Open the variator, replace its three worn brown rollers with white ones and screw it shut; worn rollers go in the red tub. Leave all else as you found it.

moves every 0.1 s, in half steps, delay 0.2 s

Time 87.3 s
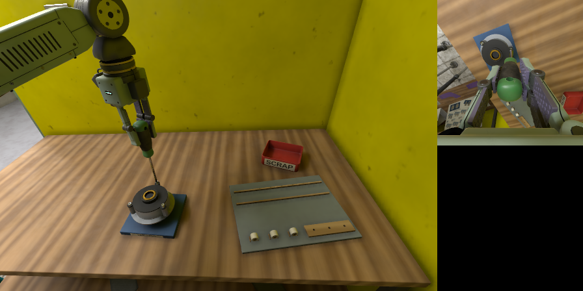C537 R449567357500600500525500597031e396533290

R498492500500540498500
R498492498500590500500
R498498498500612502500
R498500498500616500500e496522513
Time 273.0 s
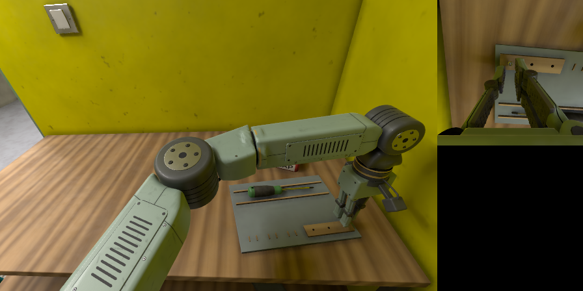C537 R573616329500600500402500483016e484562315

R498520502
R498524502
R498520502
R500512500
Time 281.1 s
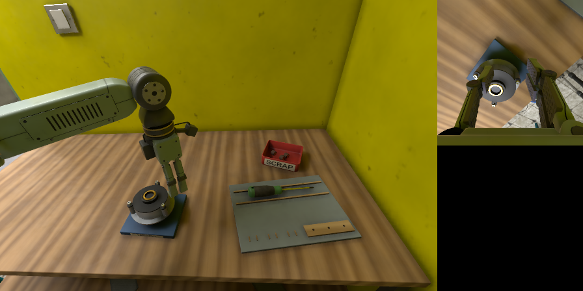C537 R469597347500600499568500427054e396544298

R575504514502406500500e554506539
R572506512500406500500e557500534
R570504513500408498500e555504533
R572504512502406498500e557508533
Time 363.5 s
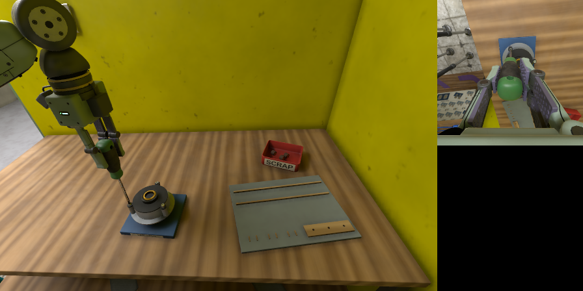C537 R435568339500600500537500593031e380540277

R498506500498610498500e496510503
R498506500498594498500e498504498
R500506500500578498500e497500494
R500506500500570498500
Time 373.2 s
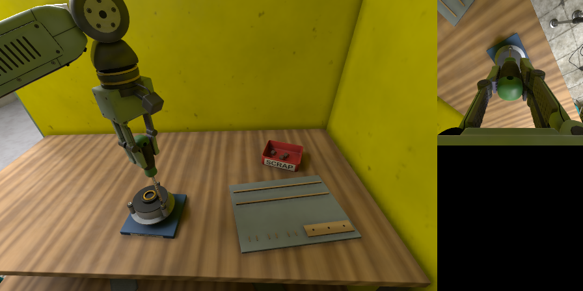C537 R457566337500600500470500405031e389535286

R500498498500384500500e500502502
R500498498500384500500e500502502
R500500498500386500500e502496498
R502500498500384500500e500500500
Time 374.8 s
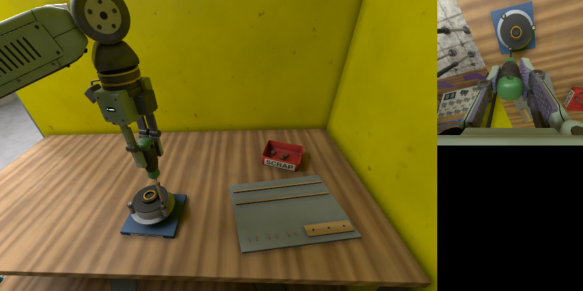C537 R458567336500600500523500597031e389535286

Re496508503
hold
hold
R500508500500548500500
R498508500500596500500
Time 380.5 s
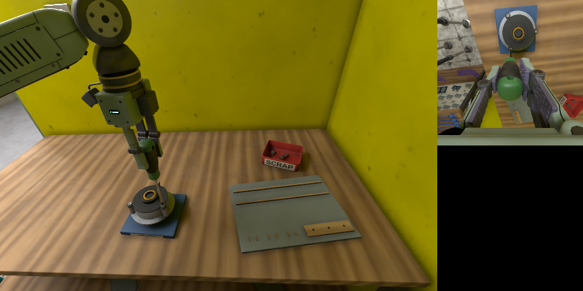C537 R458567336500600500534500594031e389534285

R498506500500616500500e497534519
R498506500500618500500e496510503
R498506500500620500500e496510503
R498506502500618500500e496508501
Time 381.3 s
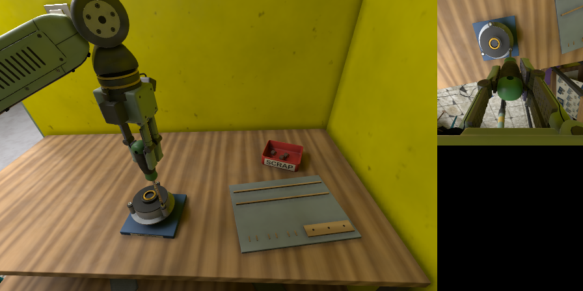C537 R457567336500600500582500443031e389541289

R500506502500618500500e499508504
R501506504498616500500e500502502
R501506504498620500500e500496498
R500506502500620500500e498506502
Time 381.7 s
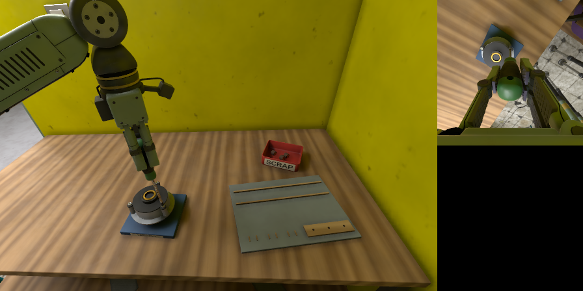C537 R457567337500600500521500402031e389541289

R502506502500618500500e498504500
R502506502498616500500e500500500
R502506502498618500500e501506504
R502506502498618500500e501506504
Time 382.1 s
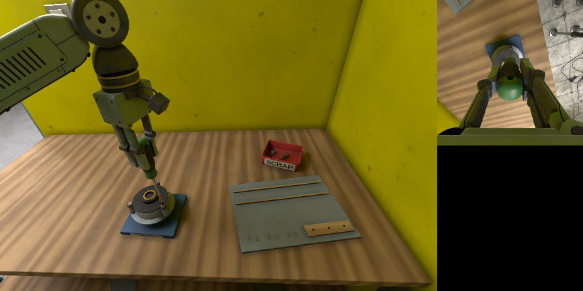C537 R458567337500600500430500428031e389541289

R502506500498618500500e500504502
R502506500500620500500e498502500
R502506500500610500500e498506502
R500500500498568500500
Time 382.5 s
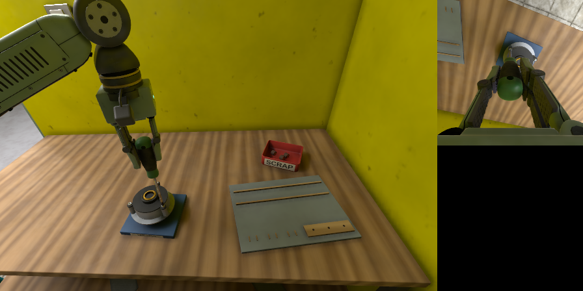C537 R458567337500600500400500506031e389541290

R500494500500518500500
R500492500500458500500e502472484
R498492500500410500500e502452467
R498496500500390500500e500462472
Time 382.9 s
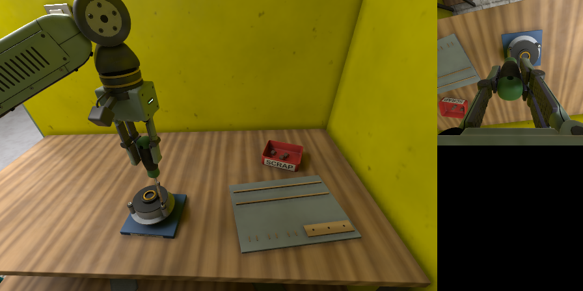C537 R458566337500600500400500502031e390539289

R498500500500386500500e500480484
R498500500500386500500e497498496
R498500500502382500500e496506501
R498500498502386500500e497500496
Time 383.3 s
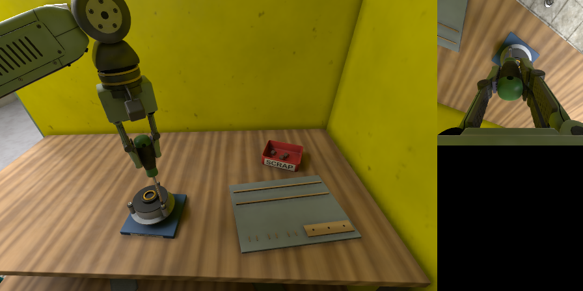C537 R458566337500600500426500433031e390534285

R498500498500388500500e497498496
R498498498500384500500e498504502
R500500498500382500500e498502500
R502500498500386500500e499498496
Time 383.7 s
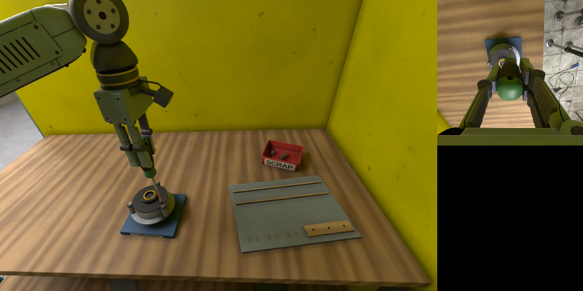C537 R457566337500600500503500400031e389535285

R502498498500382500500e498502500
R500500498500386500500e498502500
R500500498500384500500e499496496
R502500498502386500500e500500498
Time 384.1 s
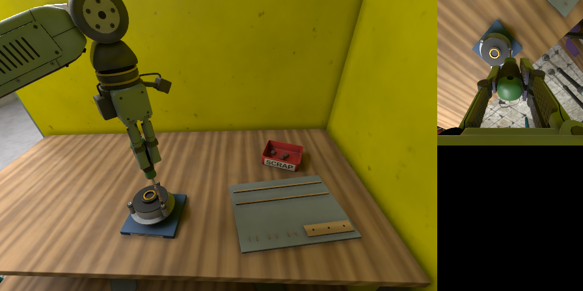C537 R457566337500600500578500437031e389535285

R502498500502384500500e499510506
R502500500500384500500e501508508
R502500500500386500500e502494498
R502500500500386500500e502494498
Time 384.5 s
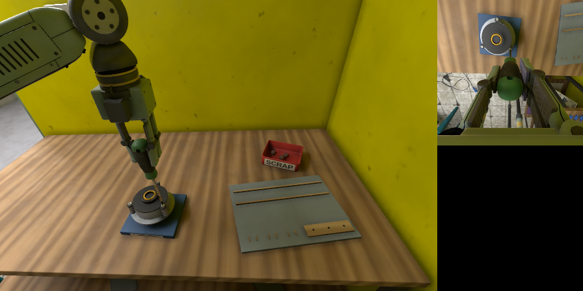C537 R458566336500600500598500519031e389535286

R502498500500384500500e501492496
R502502502500384500500e500502502
R502504502500392500500e500498498
R500508500500430500500
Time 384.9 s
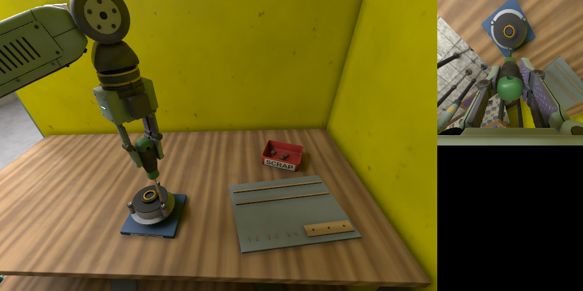C537 R458567336500600500541500591031e390534285

R500510500
R500508500500496500500
hold
hold
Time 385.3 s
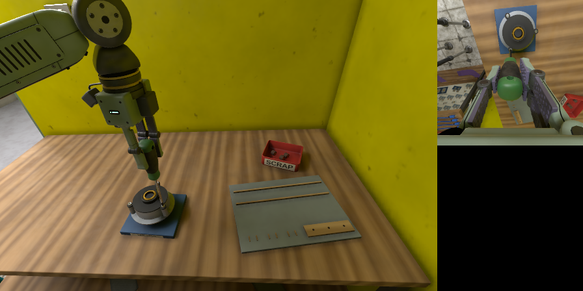C537 R458567336500600500521500598031e390533284

R500506500500550500500
R498506500500598500500e492552531
R498506500500614500500
R498506500500616500500e496530515
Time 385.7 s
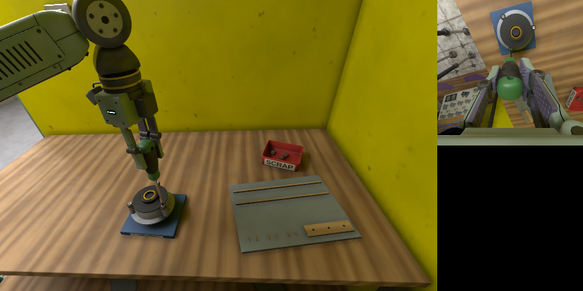C537 R458567336499600500553500585031e389538287

R498506500500618500500e496504499
R498506500498618498500e495500497
R498506502498620500500e496504499
R498506502498620500500e497500496
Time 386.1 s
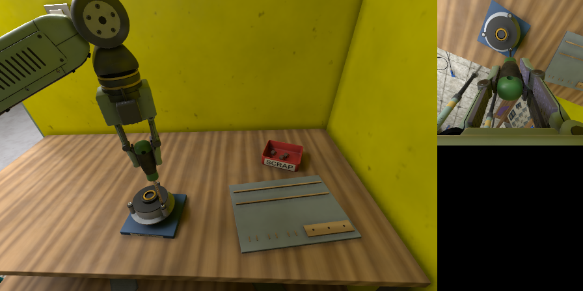C537 R458567336500600500599500516031e389541289

R498506502498618500500e498508502
R498506500500616500500e496510503
R500506502500618500500e498500498
R500506502498618500500e500498498
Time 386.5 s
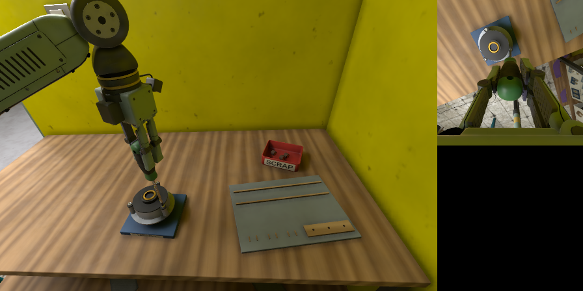C537 R457567336500600501568501427031e389542289

R500506502498620500500e500502500
R500506502498620500500e498506502
R500506502498620500500e499506504
R500506502498620500500e500502502
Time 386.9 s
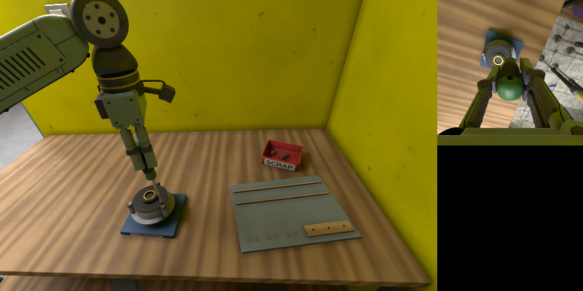C537 R457568337500600501488501401031e389541289

R502506502498618500500e500502502
R502506502498618500500e501506504
R502506502498620500500e500500500
R502506500500618500500e500504502
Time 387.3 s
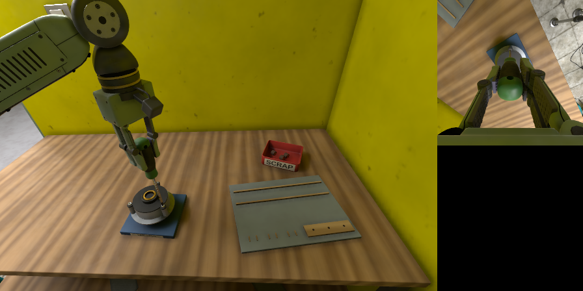C537 R458568337500600500417500445031e389541290

R502506500500618500500e499508504
R502506500500610500500e499496496
R502500500498570500500e501486492
R500494500500518500500
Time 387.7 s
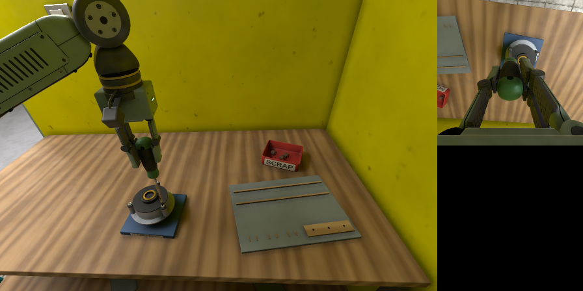C537 R458568337500600500402500521031e389541290

R498492500500458500500
R498492500500410500500e502472482
R500496500500390500500e502478484
R498500500500384500500e500486488
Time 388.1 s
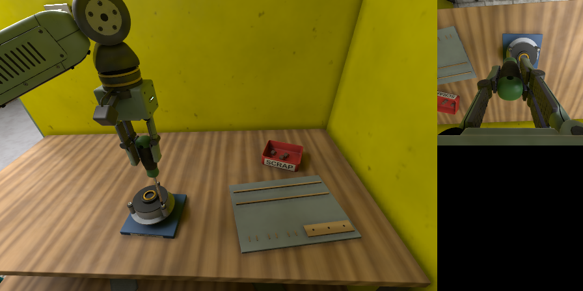C537 R458566337500600500400500492031e390536287

R498500500500384500500e497498496
R498498500502384500500e496504501
R498500498502386500500e498500498
R498500498500384500500e497500496
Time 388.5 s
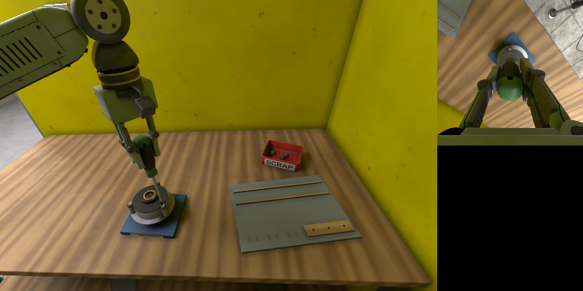C537 R458566337500600500441500419031e390535286

R500500498500384498500e498504502
R500500498500382500500e500500500
R500500498500382500500e499496496
R500498498500386500500e500502500
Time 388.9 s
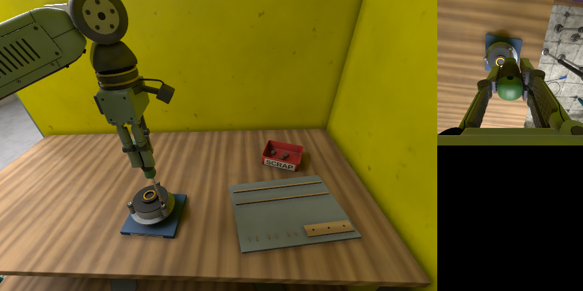C537 R457567337500600500535500406031e389535285

R502498498500386500500e500504502
R502500500500386500500e500498498
R502500498500386500500e500498500
R502500498500382500500e498502502
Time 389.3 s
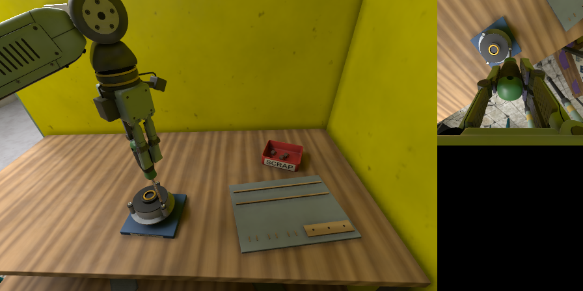C537 R457566337500600500589500455031e389535285

R502500500500386500500e500498500
R502500500500386500500e502498500
R502500500500384500500e500504502
R502500500500384500500e502498500
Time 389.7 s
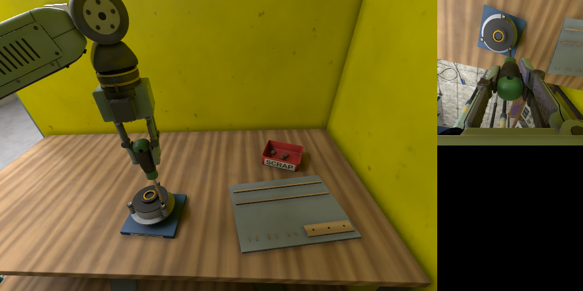C537 R458566336500600500588500548031e389535285

R502500502500384500500e502496498
R500502502500394500500e502498500
R500508502500432500500
R500512500500474500500
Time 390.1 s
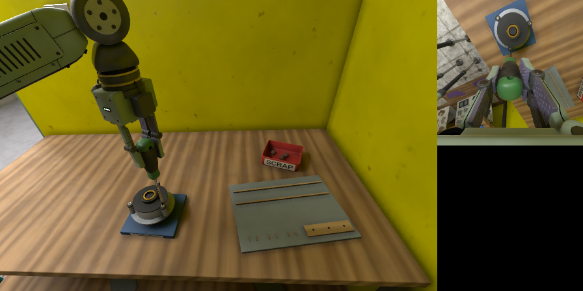C537 R458567336500600500533500594031e390534285

hold
R500506500500500500500
hold
hold
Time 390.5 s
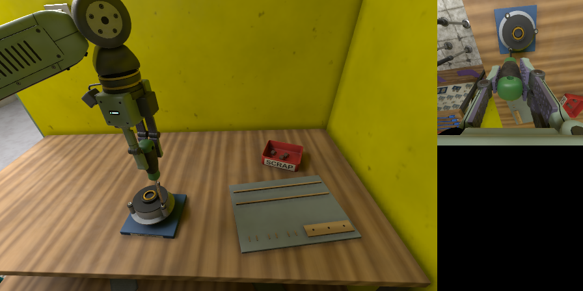C537 R458568336500600500521500598031e389534285

R500506500500550500500
R500506500500598500500e494550533
R498506500500616500500e496546529
R498506500500618498500e496526513
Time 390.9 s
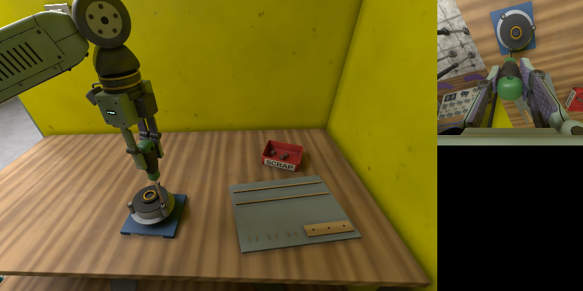C537 R458568336499600500553500585031e389538288

R498506500500620498500e496506499
R498506500500618500500e497498496
R498506500500616500500e496508503
R498506500500620500500e496506501
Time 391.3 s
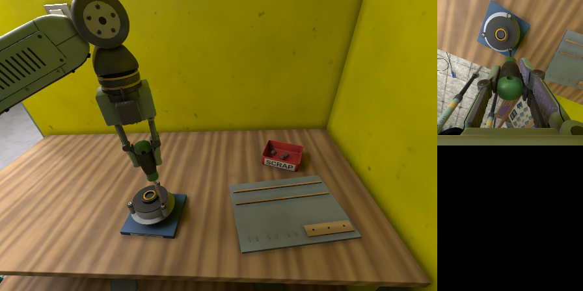C537 R458568336500600500600500505031e389540289

R498506502498620500500e498502498
R498506502498616500500e500504502
R500506502500616500500e498502498
R500506502500620500500e498506502
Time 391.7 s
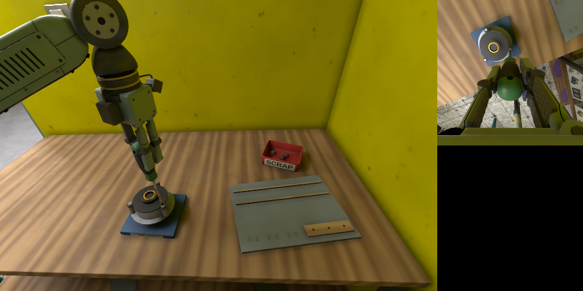C537 R457568337500600500576500435031e389541289

R500506502498618500500e499508504
R501506504498620500500e500500500
R500506502498620500500e500498498
R500506502500618500500e498504500
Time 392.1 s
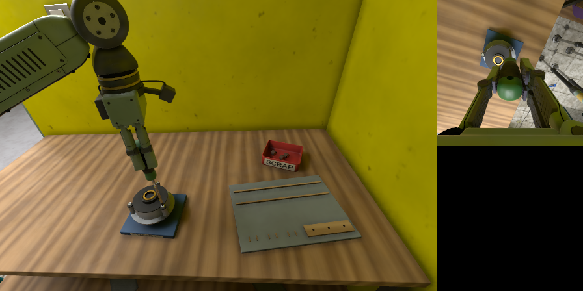C537 R457568337500600500488500401031e389541289

R502506502500618500500e498504500
R502506502500616500500e500504502
R502506502500618500500e500504502
R502506502500620500500e500502502
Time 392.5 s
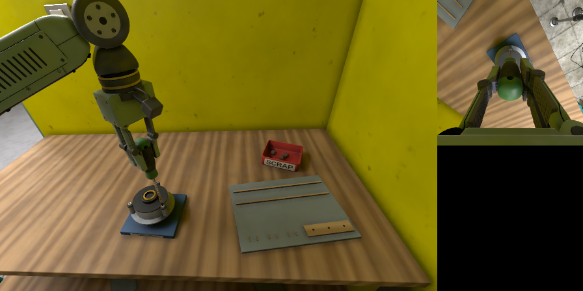C537 R458568337500600500417500444031e389541289

R502506500500618500500e498504502
R502506500500612500500e498500498
R500500500500568500500
R500494500500520500500
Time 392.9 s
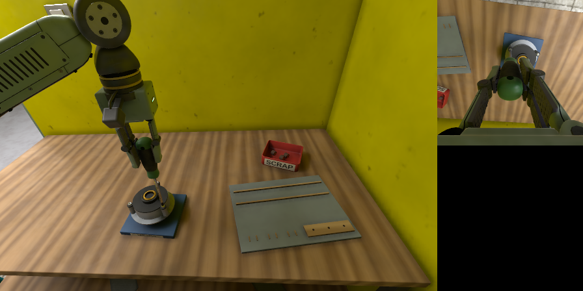C537 R458568337500600500402500521031e389541290

R500492500500458500500e502472484
R498492500500410500500e501464476
R498496500500390500500e501468478
R498500500500386500500e500484488
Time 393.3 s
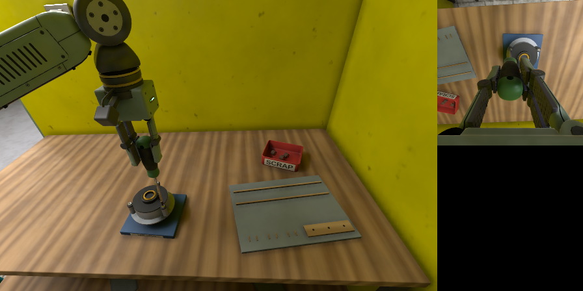C537 R458567337500600500400500492031e390537287

R498500500500386500500e498500498
R498500500502386500500e498502498
R498500498502386500500e497498494
R498500498500386500500e498504500
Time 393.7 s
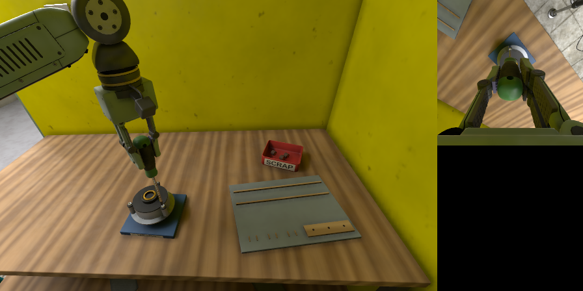C537 R457567337500600500450500413031e390535285

R500498498500384498500e498504502
R500500498500382500500e500498498
R500500498500384500500e500500498
R500500498500382500500e500504502
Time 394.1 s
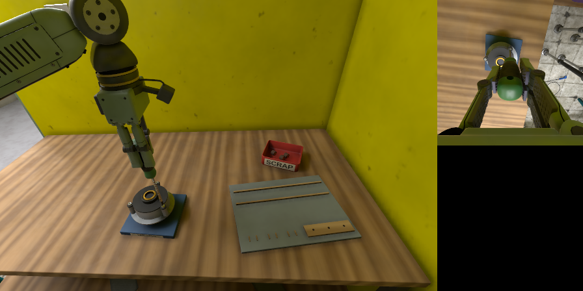C537 R457567337500600500534500406031e389535285

R502500498500382500500e500498498
R502498498500384500500e500496498
R502498498500384500500e500502502
R502500500500384500500e500500500
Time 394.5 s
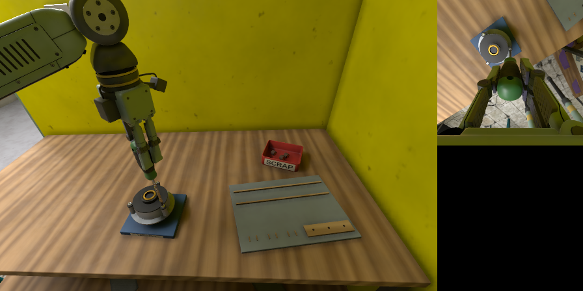C537 R457566336500600500594500465031e389534285

R502500500500386500500e502496498
R502500500500384500500e500502502
R500500500500386500500e501504504
R500500502500384500500e502496500
